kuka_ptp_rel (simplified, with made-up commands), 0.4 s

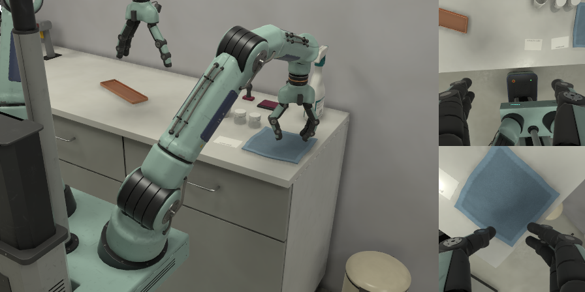R joints -3 31 -10 77 -39 83 28, 655 -337 75, 2 1 -100, 61 -79 0, 61, tips 0 -44 177, 15 40 178, -15 40 178. L joints -25 17 3 78 -57 116 79, 513 140 285, 0 0 -100, 0 -100 0, 152, tips 0 92 177, 15 -91 178, -15 -91 178. Torso joints 438. Camera -684 -843 766, 77 44 -46, 51 -86 2

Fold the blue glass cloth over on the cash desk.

R: PTP_REL {A1 0.33, A2 2.82, A3 -2.66, A4 -3.07, A5 2.37, A6 -0.97, A7 11.66}
R: GRIP(47.4)
R: SET_thumb({thumb_x 0.0, thumb_y 6.3, thumb_z 0.0})
R: SET_index({index_x 0.0, index_y -4.9, index_z 0.1})
R: SET_middle({middle_x 0.0, middle_y -5.0, middle_z 0.1})
